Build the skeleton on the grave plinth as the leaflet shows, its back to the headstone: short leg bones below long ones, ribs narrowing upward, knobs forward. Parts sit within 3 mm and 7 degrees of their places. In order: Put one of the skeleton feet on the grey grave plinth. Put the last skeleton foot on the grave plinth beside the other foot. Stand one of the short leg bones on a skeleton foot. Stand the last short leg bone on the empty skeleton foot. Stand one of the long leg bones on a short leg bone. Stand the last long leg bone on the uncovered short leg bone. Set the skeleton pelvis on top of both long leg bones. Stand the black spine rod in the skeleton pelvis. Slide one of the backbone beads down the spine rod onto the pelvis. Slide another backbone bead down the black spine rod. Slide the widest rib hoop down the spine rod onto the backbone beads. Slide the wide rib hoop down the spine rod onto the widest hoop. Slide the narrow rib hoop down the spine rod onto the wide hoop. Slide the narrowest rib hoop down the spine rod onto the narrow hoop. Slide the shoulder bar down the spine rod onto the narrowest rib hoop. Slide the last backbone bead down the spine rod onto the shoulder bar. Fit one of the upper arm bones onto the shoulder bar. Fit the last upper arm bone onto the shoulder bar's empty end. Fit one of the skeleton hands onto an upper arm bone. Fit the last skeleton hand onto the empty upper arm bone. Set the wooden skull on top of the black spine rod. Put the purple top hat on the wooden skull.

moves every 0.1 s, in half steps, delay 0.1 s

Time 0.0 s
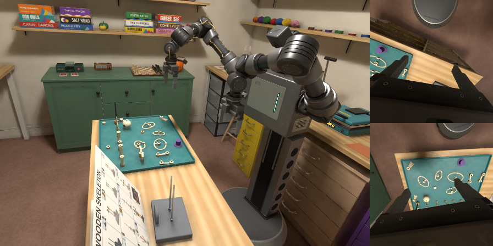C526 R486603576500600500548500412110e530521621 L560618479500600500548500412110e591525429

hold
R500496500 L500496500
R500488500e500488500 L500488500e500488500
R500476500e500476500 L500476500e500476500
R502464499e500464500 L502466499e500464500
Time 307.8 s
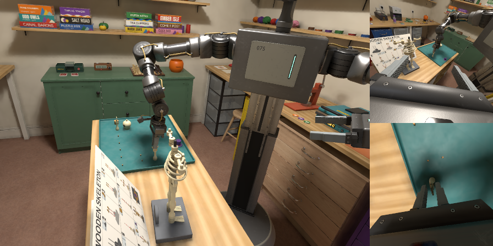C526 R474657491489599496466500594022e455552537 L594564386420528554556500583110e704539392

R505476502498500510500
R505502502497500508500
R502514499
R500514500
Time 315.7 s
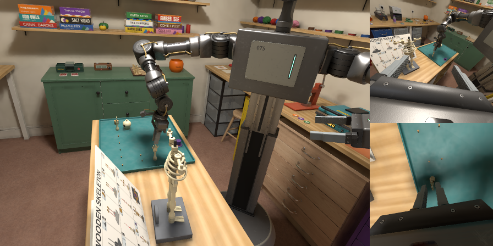C526 R475652491484599494466500594022e455551538 L594564386420528554556500583110e704539392

hold
hold
R500518500501500502500
R500536500501498502500
R500548500
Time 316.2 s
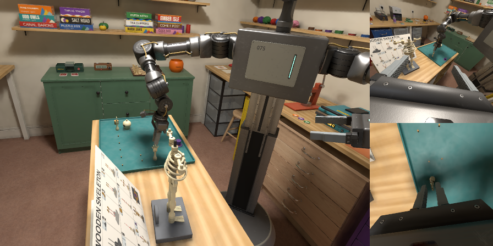C526 R475653491484598494466500594022e455552538 L594564386420528554556500583110e704539392

R500546500
R500536500
R500524500
R500512500
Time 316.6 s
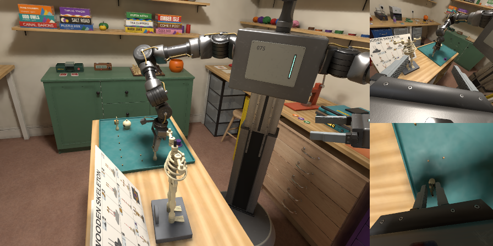C526 R474662491483598495465499594022e456557536 L594564386420528554556500583110e704539392

hold
R501500502
R501500502498500501478
hold
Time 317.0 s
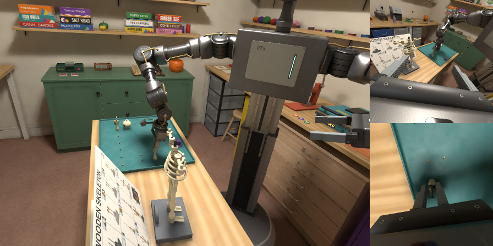C526 R474664491483598494465500594022e456558536 L594564386420528554556500583110e704539392

hold
hold
hold
hold
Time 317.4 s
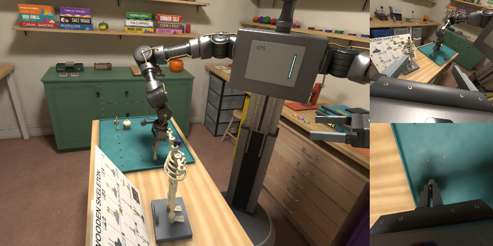C526 R474664492483598493465500594007e456558536 L594564386420528554556500583110e704539392

hold
hold
R502474499
R502452499e493470503
R503450501502494499500
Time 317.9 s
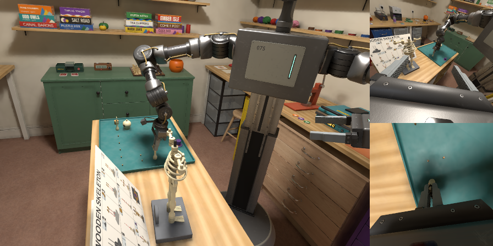C526 R475661491483598493465500594007e456557537 L594564386420528554556500583110e704539392

R503468503502484499500
R506482504502474499500
R509494505501466497500
R511498506499464498500
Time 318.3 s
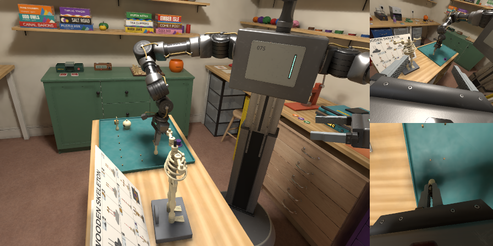C526 R476655492485598492452499588007e455552539 L594564386420527554556500583110e704539392

R512498508499462498500
R512496508500462500500
R511496506502462499500
R511498506501462497500
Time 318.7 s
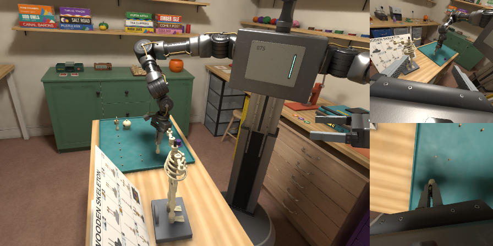C526 R478654493488599489431500572007e455552543 L594564386420528554556500583110e704539392

R511498506501460497500
R511498506500462500500
R512498508502462499500
R512498508502462499500
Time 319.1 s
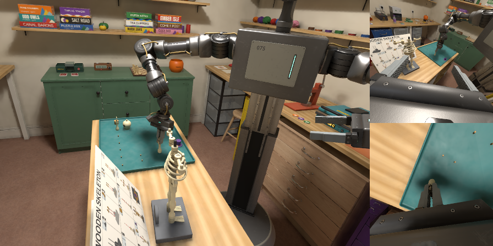C526 R480654494492599487413500550007e455551546 L594564386420528554556500583110e704539392

R512496508502462499500
R512498508502462499500
R510498508502462499500
R510498508502462499500
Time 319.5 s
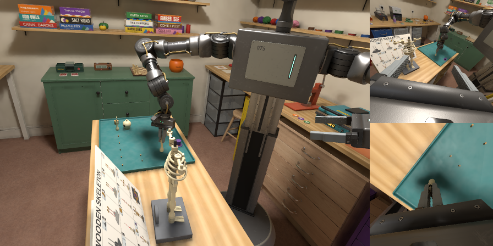C526 R483653496497599487403500524007e455550548 L594564386420528554556500583110e704539392

R512496508500462500500e501492502
R512498508500462500500
R511498506502462499500
R510500508502462499500
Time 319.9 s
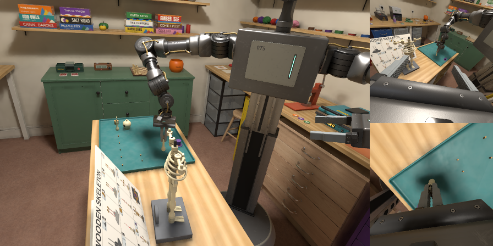C526 R485653498500599487400500497007e455549549 L594564386420528554556500583110e704539392

R510502507502462499500
R510508507502466499500
R510516507500472500500
R506522504501482502500
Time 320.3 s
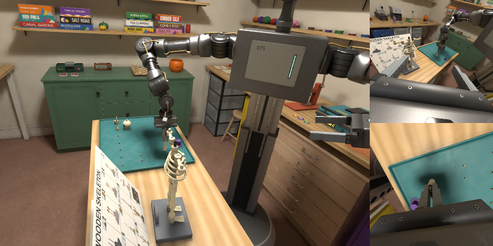C526 R487654499504599489404501471007e455549549 L594564386420528554556500583110e704539392

R501524502501492502500
R501518502500496500500
R501510502
hold
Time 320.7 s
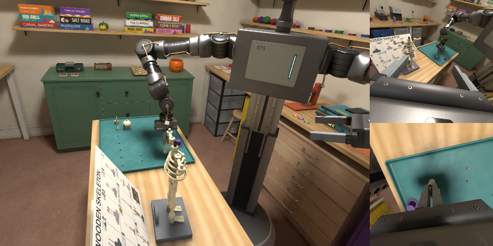C526 R488658500504599489406500465007e455552548 L594564386420528554556500583110e704539392

hold
R500500500
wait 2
R500510500
R499520503
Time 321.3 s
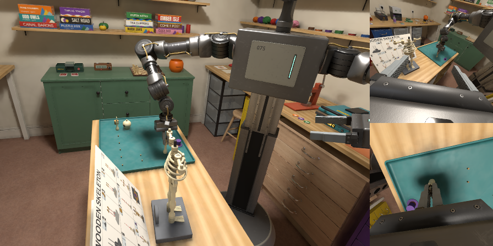C526 R488659499504599489406500465007e455552548 L594564386420528554556500583110e704539392

R499522503
R500516500
hold
hold
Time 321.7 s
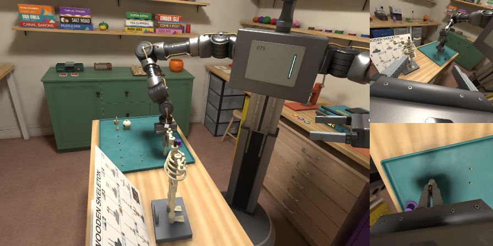C526 R488663500504599489406500465007e456554547 L594564386420528554556500583110e704539392

hold
R500502500
R500504500
R500506500
R500508500
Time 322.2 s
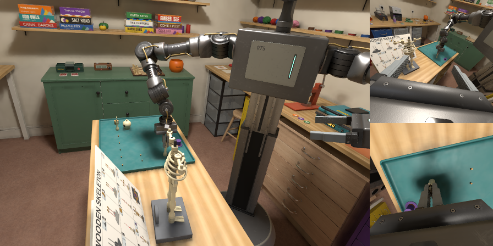C526 R488663500504599489406500465007e456554547 L594564386420528554556500583110e704539392

R500508500
R499508503
R500500500
hold
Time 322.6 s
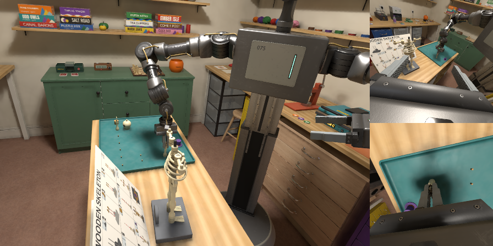C526 R488664500504599489406500465007e456555547 L594564386420527554556500583110e704539392

hold
hold
hold
hold
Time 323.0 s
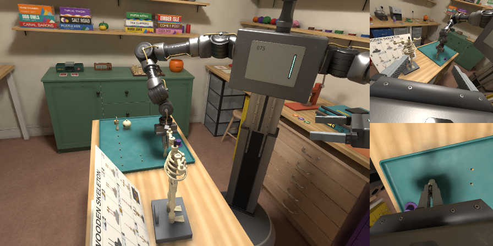C526 R488664500504599489406500465007e456555546 L594564386420528554556500583110e704539392

R499500503500500500510
R499500503500500500508
hold
hold
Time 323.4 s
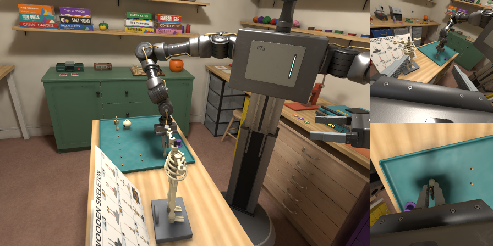C526 R488664500504599489406500465015e456555547 L594564386420528554556500583110e704539392

R500492500500500500507
R500476500
R500456500
R502434499
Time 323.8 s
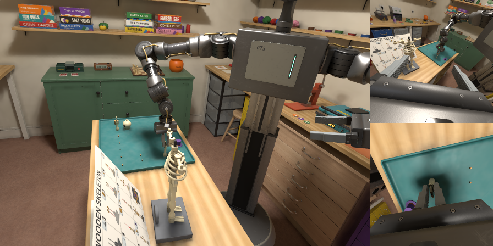C526 R488661500504599489406500465015e456554548 L594564386420528554556500583110e704539392

R501432502497500499500
R500454504494500496500
R498482505491500495500
R498506505
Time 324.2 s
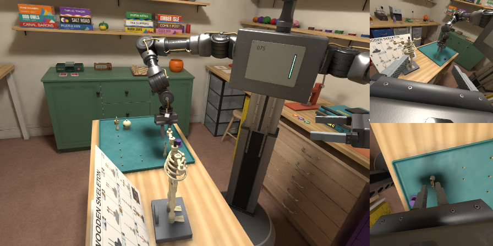C526 R488650500505599486406500465022e456548554 L594564386420527554556500583110e704539392

R499516503
R500514500
hold
hold
